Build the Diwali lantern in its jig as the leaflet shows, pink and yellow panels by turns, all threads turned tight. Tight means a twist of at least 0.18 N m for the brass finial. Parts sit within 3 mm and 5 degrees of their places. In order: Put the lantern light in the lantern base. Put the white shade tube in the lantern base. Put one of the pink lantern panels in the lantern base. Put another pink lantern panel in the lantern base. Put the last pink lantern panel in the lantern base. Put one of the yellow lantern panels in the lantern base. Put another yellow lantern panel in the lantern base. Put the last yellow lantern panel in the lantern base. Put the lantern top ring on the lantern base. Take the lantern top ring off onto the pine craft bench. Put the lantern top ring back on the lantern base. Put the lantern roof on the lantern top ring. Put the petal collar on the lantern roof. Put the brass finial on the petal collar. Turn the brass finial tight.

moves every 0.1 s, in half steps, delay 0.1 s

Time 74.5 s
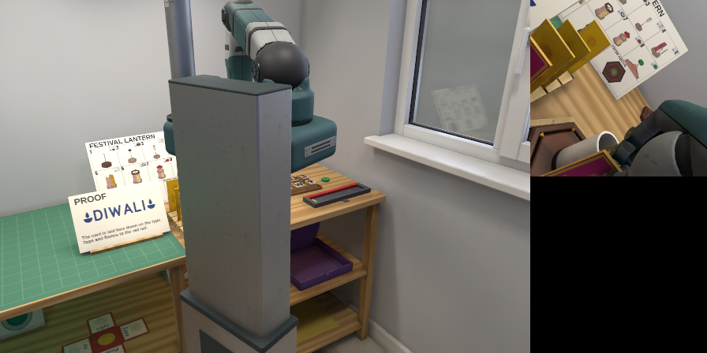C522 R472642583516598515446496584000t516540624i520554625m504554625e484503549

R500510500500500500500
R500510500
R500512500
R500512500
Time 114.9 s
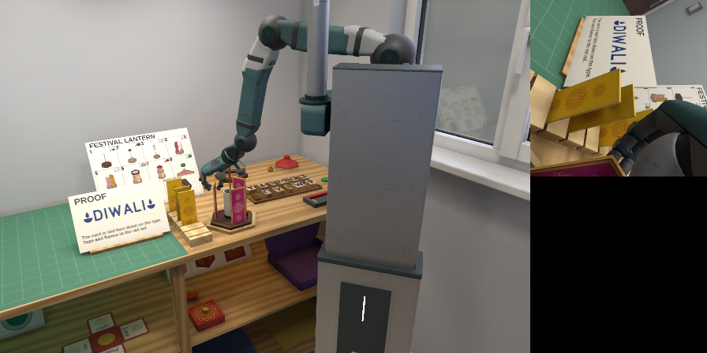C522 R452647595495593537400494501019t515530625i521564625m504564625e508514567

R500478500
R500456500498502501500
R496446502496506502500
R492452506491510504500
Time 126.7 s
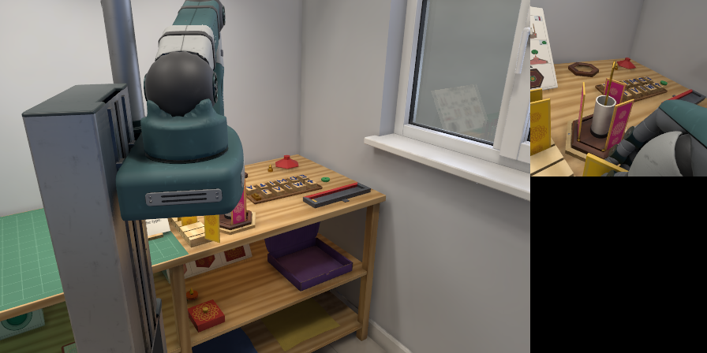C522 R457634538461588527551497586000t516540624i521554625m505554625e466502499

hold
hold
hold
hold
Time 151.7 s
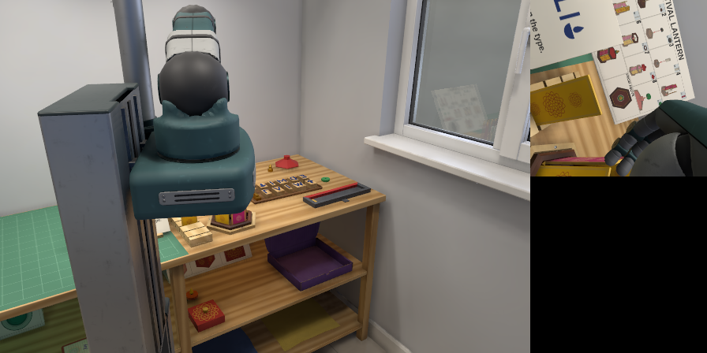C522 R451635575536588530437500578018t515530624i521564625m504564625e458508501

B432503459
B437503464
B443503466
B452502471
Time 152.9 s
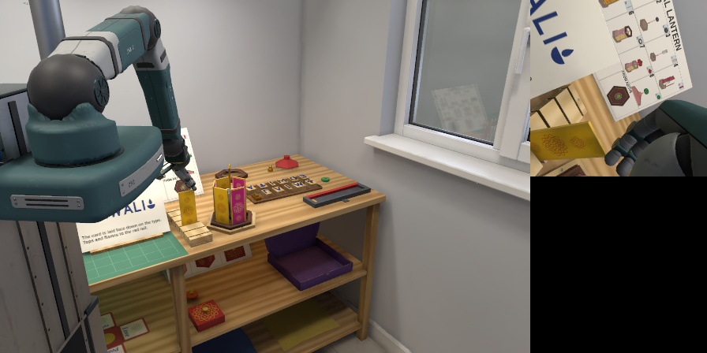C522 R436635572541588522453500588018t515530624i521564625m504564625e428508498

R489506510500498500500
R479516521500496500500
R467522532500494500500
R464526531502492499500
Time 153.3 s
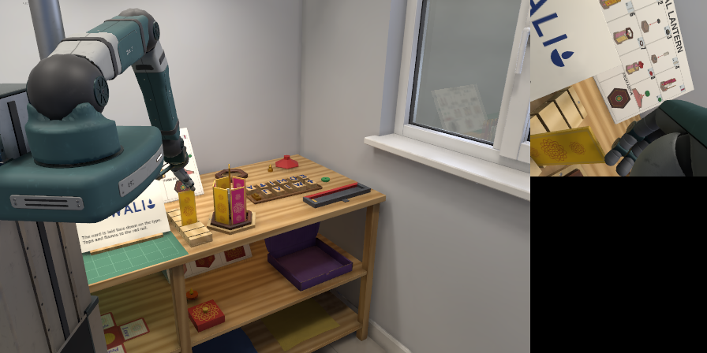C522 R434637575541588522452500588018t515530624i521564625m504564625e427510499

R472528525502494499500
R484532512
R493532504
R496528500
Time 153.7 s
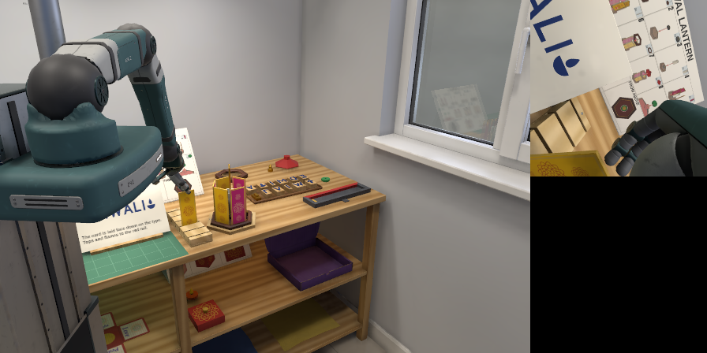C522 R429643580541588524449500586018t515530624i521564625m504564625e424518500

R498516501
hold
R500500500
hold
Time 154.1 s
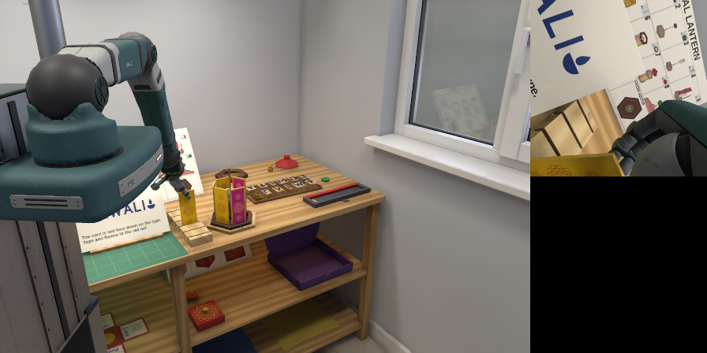C522 R429647580541588524449500586018t515530624i521564625m504564625e424522500

hold
hold
hold
R499498498
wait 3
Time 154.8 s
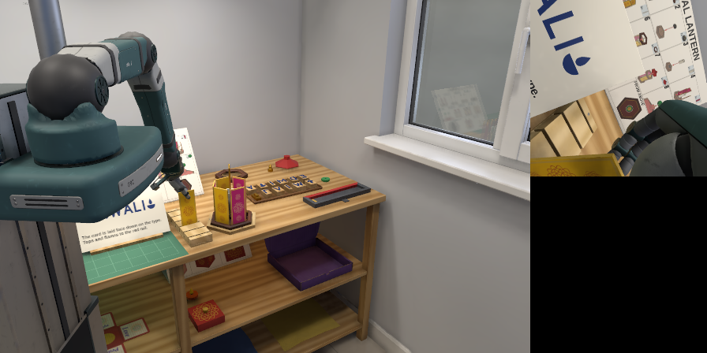C522 R429646580541588524449500586018t515530624i521564625m504564625e424522500

R500500500t500504500i500496500m500495500
hold
Ri500495500m500495500
Rt500503500i500495500m500495500
Rt500503500i500495500m500495500
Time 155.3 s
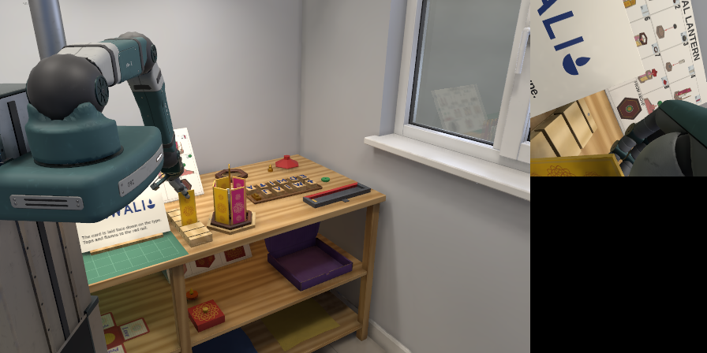C522 R429647580541588524449500586010t515534624i521559625m504559625e424522500

Ri500495500m500495500
Rt500503500i500495500m500495500
Rt500503500i500495500m500495500
Rt500501499i499498499m500499499
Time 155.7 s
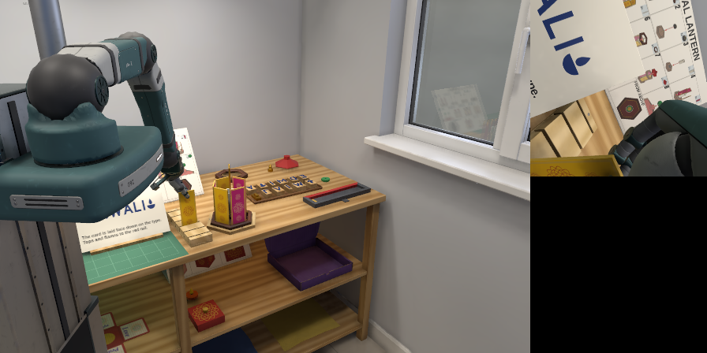C522 R429646580541588524449500586002t515536624i522553626m504553626e424522500

Rt501508497i499496497m500499498
Rt502514495i499493496m500497497
Rt502515495i499492497
Ri499492497m501496498
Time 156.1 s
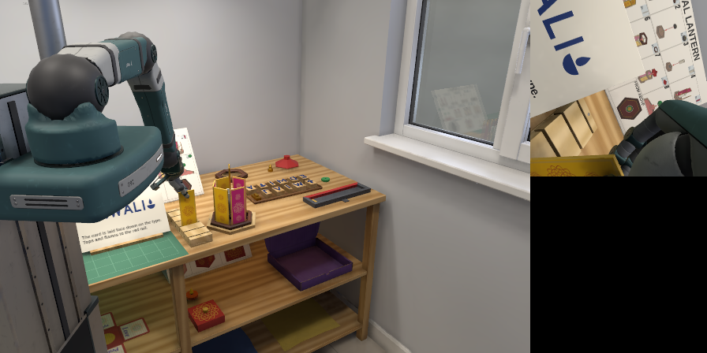C522 R429647580541588524449500586000t515538623i521552625m504553625e424522500

Ri499491497m501495498
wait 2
R500476500
R502454495
R514450475500502500500
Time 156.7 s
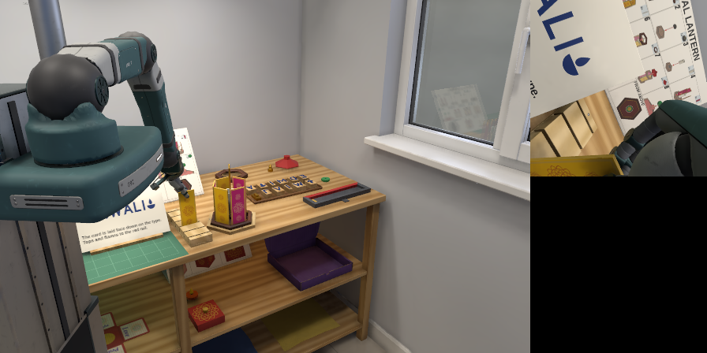C522 R429645580541588524449500586000t515538623i520552625m505553625e424520500

R530464447500506500500
R545478424501510502500
R550488408501512502500
R552494398500512500500
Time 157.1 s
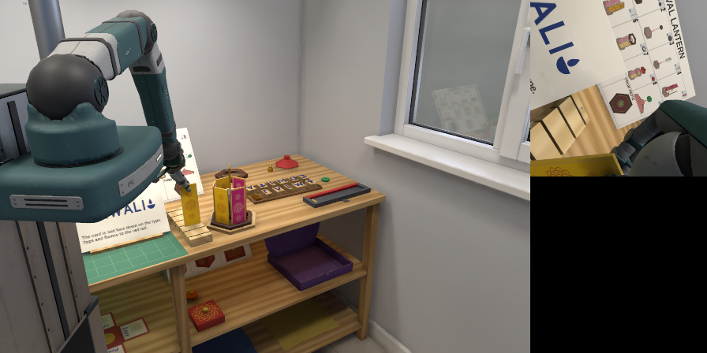C522 R433637571541588524452499588000t515538623i520552625m505553625e427509498

R549496396502512499500
R546494395502512499500
R541494395500512500500
R538494392500512500500
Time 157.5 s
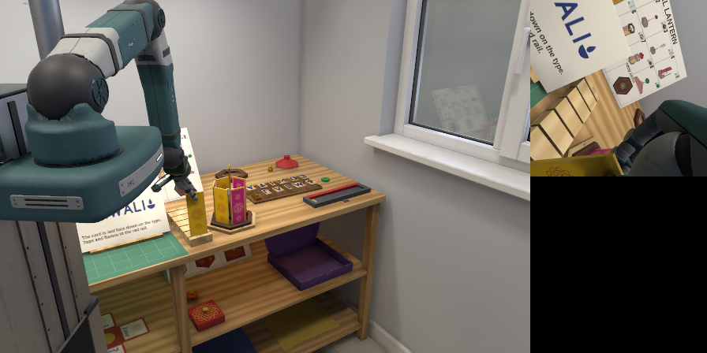C522 R443635547543588521460497592000t515538623i520552625m505553625e434501495

R535496391503512501500
R530496394503512501500
R526496400500512500500
R518496420500510500500
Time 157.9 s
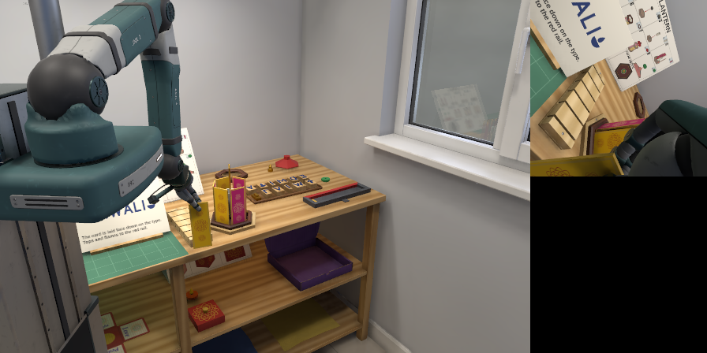C522 R449634525544588519468496595000t515538623i520552625m505553625e440499494

R514498442500508500500t501513495m500496498
R508500467
hold
hold
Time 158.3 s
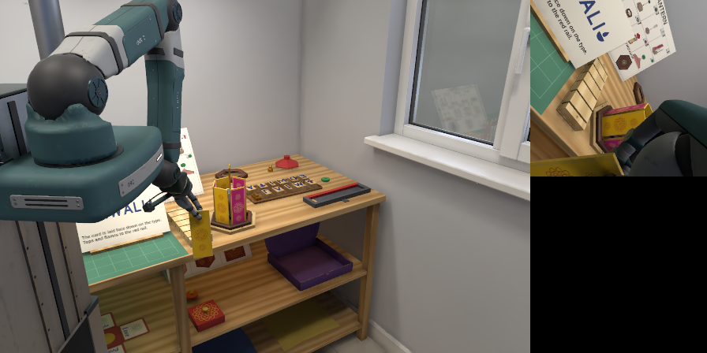C522 R451634515544588517472495596000t515538623i520552625m504553625e442500493

hold
B500500501
B502500503
B507500506
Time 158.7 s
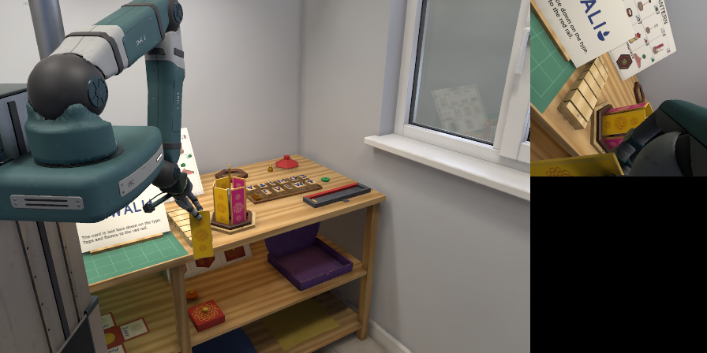C522 R451634515544588517472496596000t515539623i520552625m504553625e443500493

B513500509
B518500510
B524500512
B529500516
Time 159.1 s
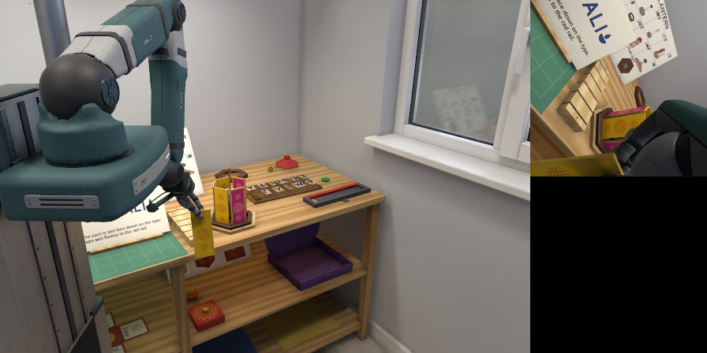C522 R452634516543588519468496595000t515539623i520552625m504553625e444500494

B535500519
B539500522
B544500527
R500500500t500512496 B549500532
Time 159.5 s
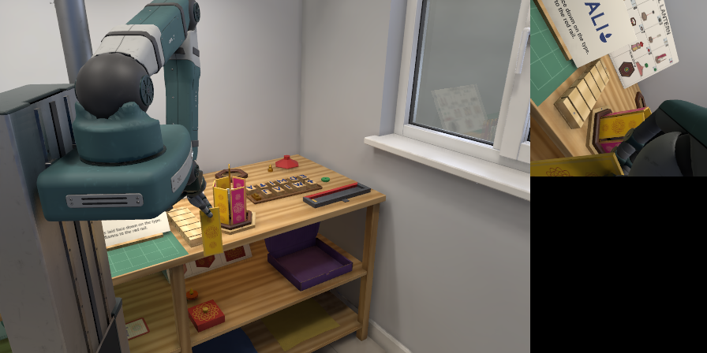C522 R459634519542588522460496592000t515539623i520552625m504553625e452500496

B554500537
B557501542
B560501547
B565502550
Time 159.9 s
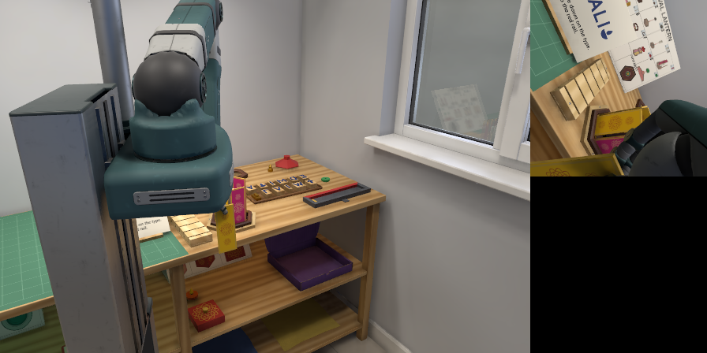C522 R469634523539588527450496586000t515538624i520552625m504553625e464500500

B568502553
B570502556
B572503558
B575503561
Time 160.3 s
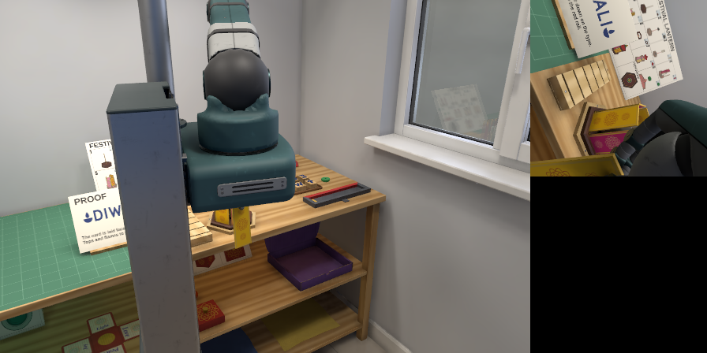C522 R481634532534588533436496577000t515538624i520552625m504553625e483500509

R498500501 B576503562
B578504563
B579504565
B579504564
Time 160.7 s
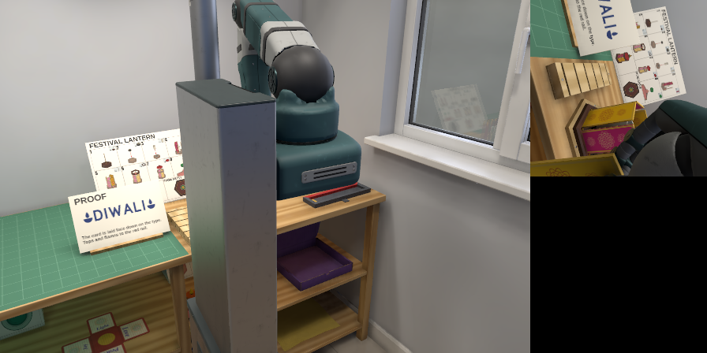C522 R490634541528588538425495566000t515538624i520552625m504553625e493500518

R500500500500500500500 B578504563
B579505564
B579505563
B577504560
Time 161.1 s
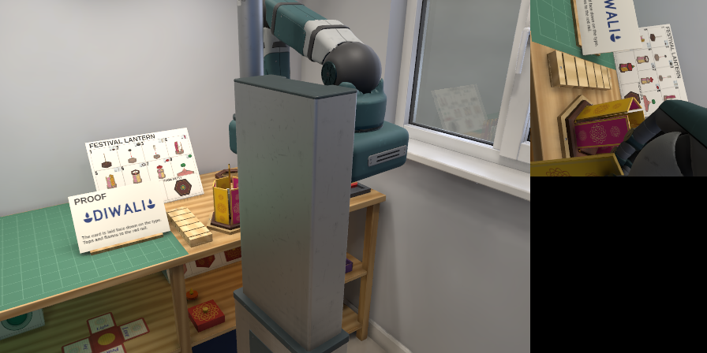C522 R500634555520588543413495549000t515538624i520552625m504553625e509500535

B576504558
B574504558
B572504558
B568504554
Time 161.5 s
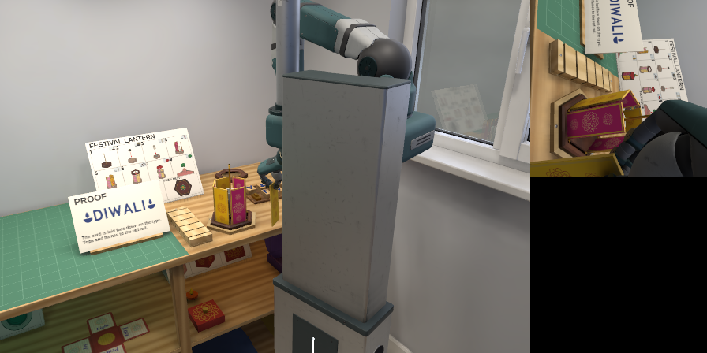C522 R505634567513588545407495536000t515538624i520552625m504553625e516500546

B566504552
B562503549
B559503545
B555503542
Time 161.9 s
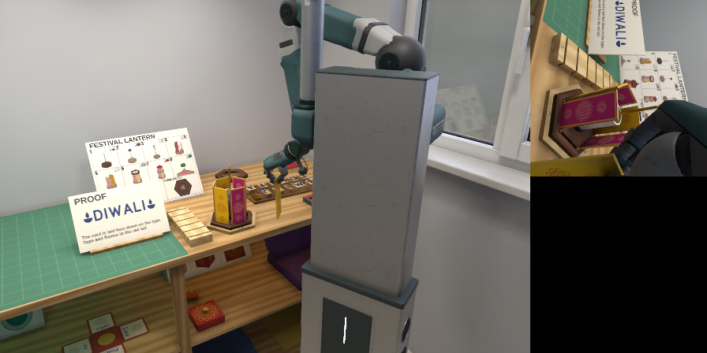C522 R509634579506588547402495522000t515538624i520552625m504553625e523500560

B551502539
B546502535
B541502532
B536502529
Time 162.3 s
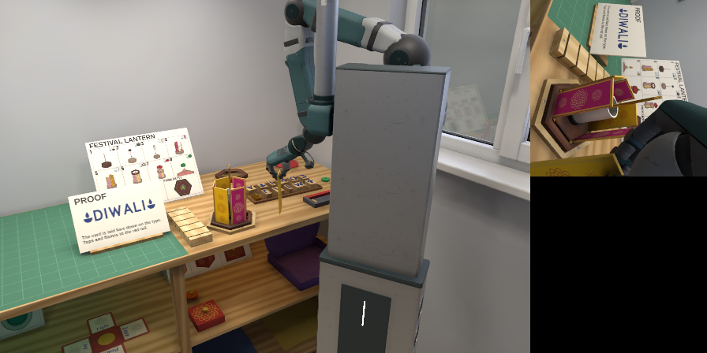C522 R510634589501588547401495510000t515538624i520552625m504553625e527500572

B531501523
R500498500 B526501519
B520501514
B515501511
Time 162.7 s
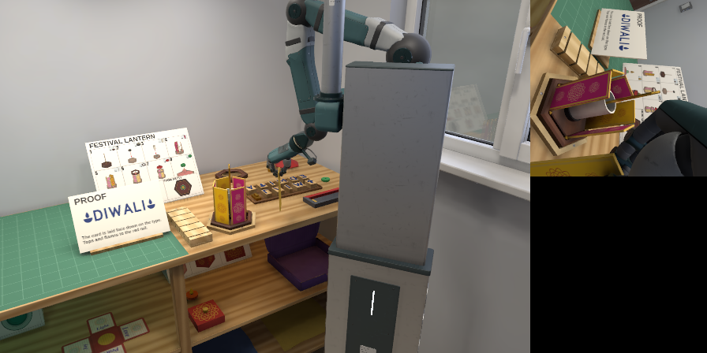C522 R510634595498588547400495503000t515538624i520552625m504553625e528500581

R502500499 B509501507
hold
hold
R499500498
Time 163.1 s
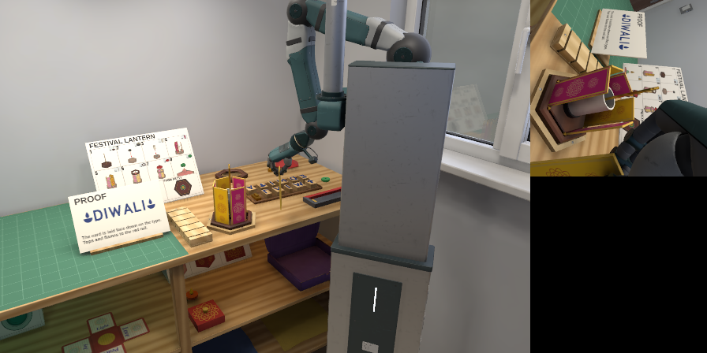C522 R511634597497588547400496503000t515538624i520552625m504553625e529500583

hold
hold
hold
hold
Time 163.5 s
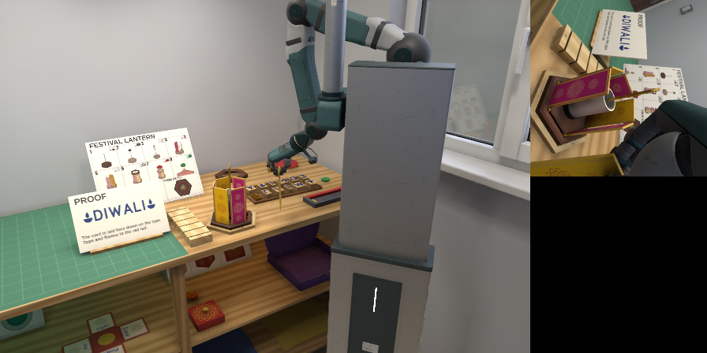C522 R511634597497588547400496502000t515538624i520552625m504553625e529500582

hold
hold
hold
R480504501500498500500 B500500500
R459508503499496503500
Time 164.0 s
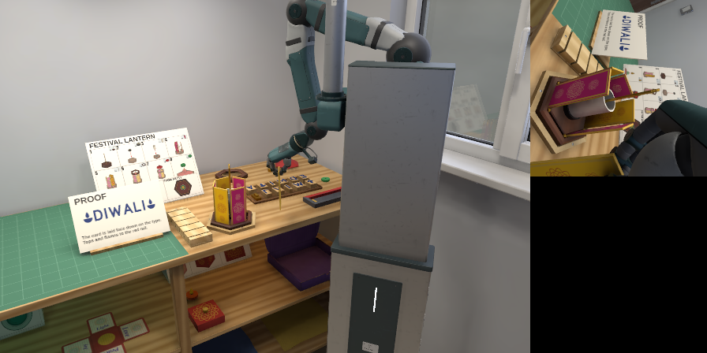C522 R510634596497588547400496502000t515538624i520552625m504553625e528500582

R434514502499494503500
R420516500497494504500
R413516496498494505500
R419516493498494505500
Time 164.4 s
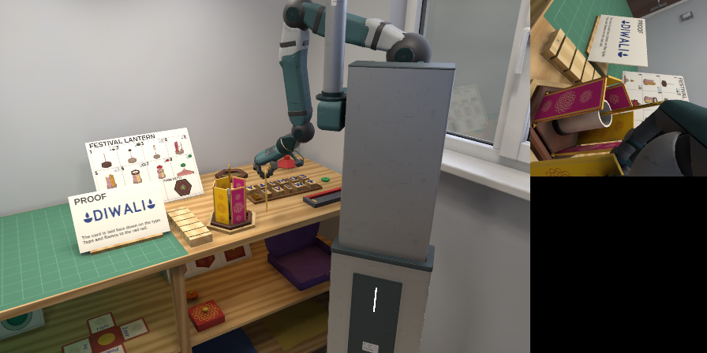C522 R494637597493589546400493498000t515538624i520552625m504553625e525503578

R436518492497494504500
R454516494499496503500
R472510494
R480502496
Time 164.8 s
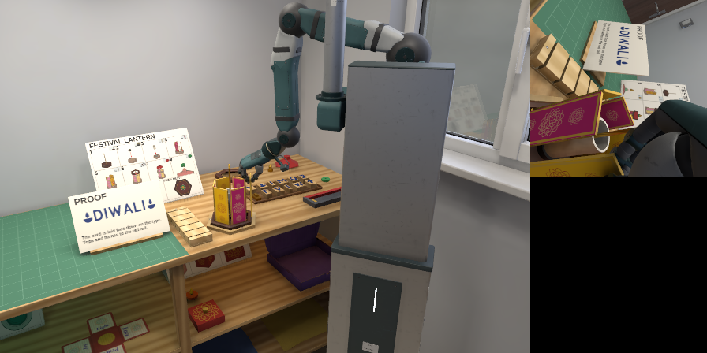C522 R484641596490589545401491495000t515538624i520552625m504553625e523506576

R486500498498500501500
R487500500
hold
R497500499
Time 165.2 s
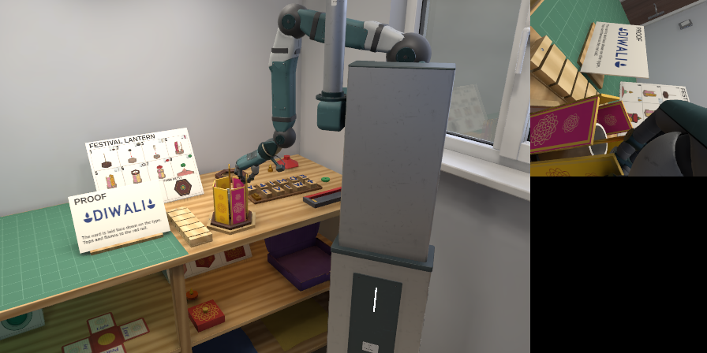C522 R481641596489589544401491495000t515538624i520552625m504553625e522507575

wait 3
R501500497500498500500
R501504497
R501508497
R500510500500500500500
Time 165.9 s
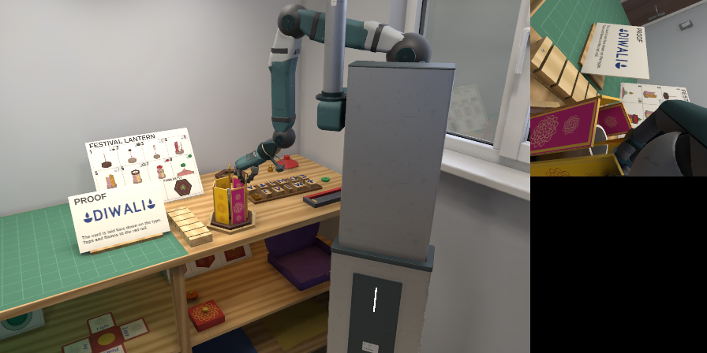C522 R481641596489589545401491494000t515538624i520552625m504553625e522507575

R500510500
R500510500
R500510500
R500512500
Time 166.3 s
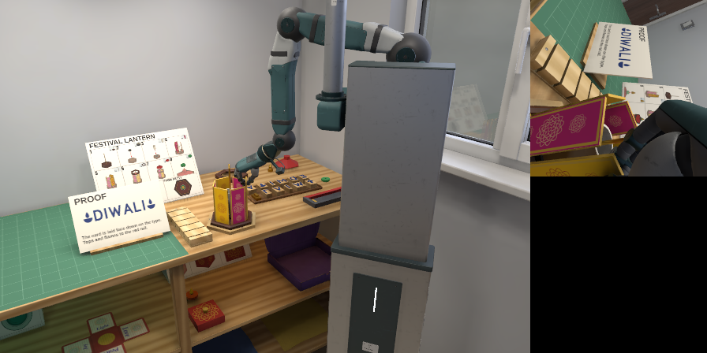C522 R481643596489589544401491494000t515538624i520552625m504553625e521509575

R500512500
R500512500
R500510500
R502508499
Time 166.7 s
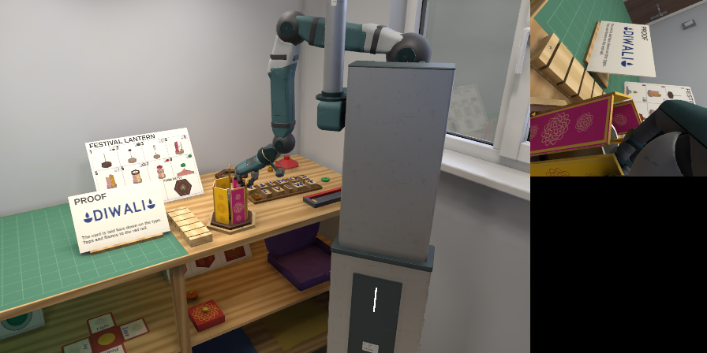C522 R481646596489589544401491494000t515538624i520552625m504553625e521512575

R502504499
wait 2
Rt500507498i500496498m500498499
Rt501500500i500499500m500499500
Rt500498500i500502500m500502500
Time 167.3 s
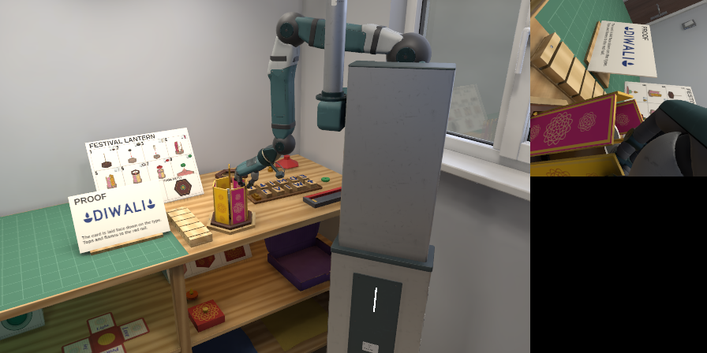C522 R481646596489589545401491494000t514538624i521552625m504553625e521512575

Rt500498500i500502500m500502500
hold
R502500499m500501500
hold
Rt500501500i500503500m500502500
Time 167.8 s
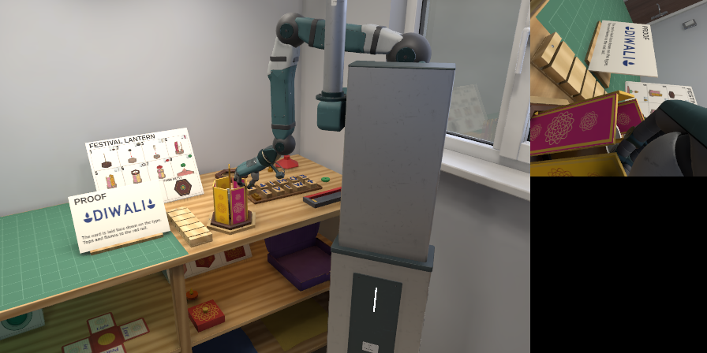C522 R481647596489589545401491494004t514536624i521555625m504555625e521513575

hold
Rt501500500m500502500
hold
hold
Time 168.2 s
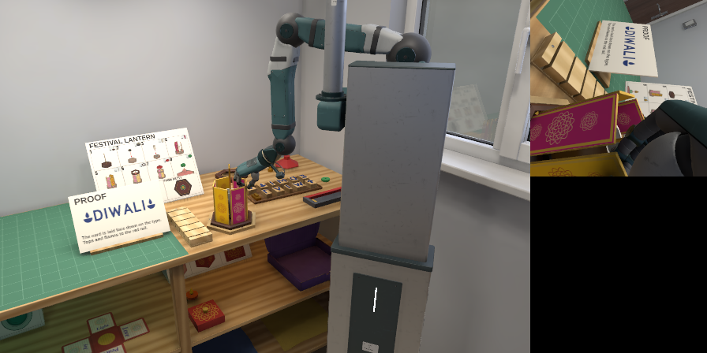C522 R481647596489589545401491494006t515536624i521557625m504557625e521513575

hold
hold
R501500502
hold
